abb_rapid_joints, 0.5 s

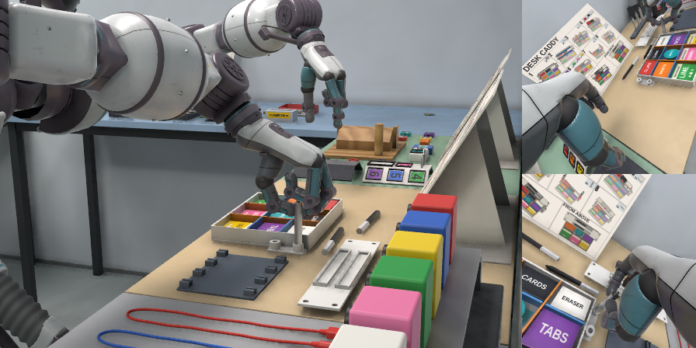R joints 148 42 -112 123 58 -72 90, 716 -76 65, 7 0 -100, 100 -2 7, 0, tips 24 43 133, 29 70 136, 9 56 78. L joints -18 96 68 117 101 -64 -3, 634 391 153, 0 0 -100, -81 59 0, 50, tips 21 -10 153, 21 -106 155, 9 -54 93. Torso joints 292. Base. Camera 1042 -1148 406, -33 91 -23, 94 34 -2
T_ROB_R: MoveAbsJ [147.7,41.8,-111.5,123.1,57.9,-71.6,90.2], vmax, fine, tool0;
T_ROB_R: g_MoveTo 0.0;
T_ROB_R: Set_thumb [23.8,43.3,132.8];
T_ROB_R: Set_index [29.1,70.2,135.5];
T_ROB_R: Set_middle [8.6,55.9,78.5];
T_ROB_L: MoveAbsJ [-18.3,95.9,68.1,117.3,101.2,-63.7,-2.8], vmax, fine, tool0;
T_ROB_L: g_MoveTo 49.8;
T_ROB_L: Set_thumb [21.4,-9.8,153.3];
T_ROB_L: Set_index [21.2,-105.9,154.7];
T_ROB_L: Set_middle [8.9,-54.1,93.1];
Set_torso [291.9];
Set_base [0.0,0.0,0.0];

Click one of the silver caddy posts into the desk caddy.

T_ROB_R: MoveAbsJ [148.0,41.8,-111.2,123.1,58.2,-71.8,89.9], vmax, fine, tool0;
T_ROB_R: Set_thumb [24.8,46.4,131.1];
T_ROB_R: Set_index [29.1,67.2,133.9];
T_ROB_R: Set_middle [8.7,56.0,78.4];
T_ROB_L: MoveAbsJ [-18.3,95.8,68.1,117.3,101.2,-63.7,-2.8], vmax, fine, tool0;
T_ROB_L: g_MoveTo 50.4;
T_ROB_L: Set_thumb [21.6,-9.4,153.3];
T_ROB_L: Set_index [21.3,-106.2,154.7];
T_ROB_L: Set_middle [8.9,-54.1,93.2];
